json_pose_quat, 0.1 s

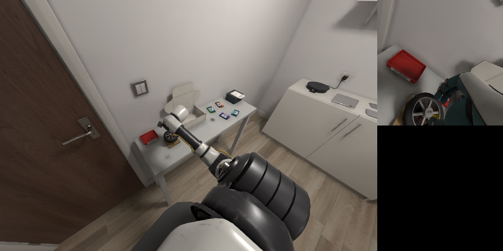R 501 -396 117, 1 0 -100, 98 -19 0, 32, tips 15 24 124, 23 71 125, 6 71 125, -10 40 66, -22 39 59. Base. Head -48 45. Camera 50 -66 708, 47 -53 -71, -75 -67 1
{"arm": {"position": [0.501, -0.396, 0.117], "rotation": [0.001, 0.773, 0.635, 0.002], "gripper": 0.032, "thumb": [0.015, 0.024, 0.124], "index": [0.023, 0.071, 0.125], "middle": [0.006, 0.071, 0.125], "ring": [-0.010, 0.040, 0.066], "little": [-0.022, 0.039, 0.059]}, "base": [0.000, 0.000, 0.000], "head": [-0.843, 0.777]}

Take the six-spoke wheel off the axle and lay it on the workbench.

{"arm": {"position": [0.501, -0.396, 0.102], "thumb": [0.015, 0.023, 0.124], "ring": [-0.010, 0.041, 0.065], "little": [-0.021, 0.039, 0.059]}}
